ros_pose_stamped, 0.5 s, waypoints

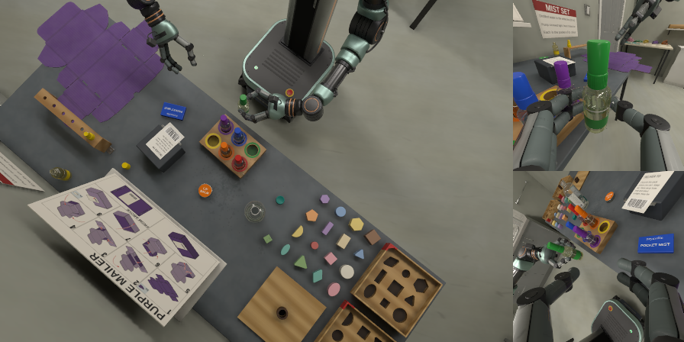R 581 -75 185, 21 74 -63, 54 -63 -56, 54, tips 0 -36 145, 12 35 146, -12 35 147. L 541 146 104, 48 -84 -25, -87 -50 -1, 31, tips 0 22 144, 12 -26 147, -12 -26 147. Base. Camera 860 446 1303, -13 -10 -99, -63 78 0
right_pose: {position: {x: 0.5808, y: -0.0752, z: 0.1851}, orientation: {x: -0.877, y: -0.217, z: -0.212, w: 0.372}}
right_gripper: {position: 0.0538}
right_thumb: {thumb_x: 0.0000, thumb_y: -0.0361, thumb_z: 0.1453}
right_index: {index_x: 0.0115, index_y: 0.0348, index_z: 0.1464}
right_middle: {middle_x: -0.0115, middle_y: 0.0349, middle_z: 0.1468}
left_pose: {position: {x: 0.5414, y: 0.1457, z: 0.1041}, orientation: {x: 0.681, y: -0.399, z: 0.533, w: 0.303}}
left_gripper: {position: 0.0308}
left_thumb: {thumb_x: 0.0000, thumb_y: 0.0218, thumb_z: 0.1440}
left_index: {index_x: 0.0115, index_y: -0.0262, index_z: 0.1468}
left_middle: {middle_x: -0.0115, middle_y: -0.0261, middle_z: 0.1470}
base: {forward: 0.0000, left: 0.0000, turn_left: 0.000}

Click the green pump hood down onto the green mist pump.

right_pose: {position: {x: 0.5684, y: -0.0791, z: 0.1817}, orientation: {x: -0.800, y: -0.328, z: -0.332, w: 0.377}}
right_gripper: {position: 0.0541}
right_thumb: {thumb_x: 0.0000, thumb_y: -0.0363, thumb_z: 0.1453}
right_index: {index_x: 0.0115, index_y: 0.0350, index_z: 0.1464}
right_middle: {middle_x: -0.0115, middle_y: 0.0354, middle_z: 0.1468}
left_pose: {position: {x: 0.5956, y: 0.2475, z: 0.1132}, orientation: {x: 0.708, y: -0.361, z: 0.547, w: 0.265}}
left_gripper: {position: 0.0154}
left_thumb: {thumb_x: 0.0000, thumb_y: -0.0066, thumb_z: 0.1306}
left_index: {index_x: 0.0115, index_y: -0.0008, index_z: 0.1375}
left_middle: {middle_x: -0.0115, middle_y: 0.0000, middle_z: 0.1377}
base: {forward: 0.0000, left: -0.0001, turn_left: 0.000}
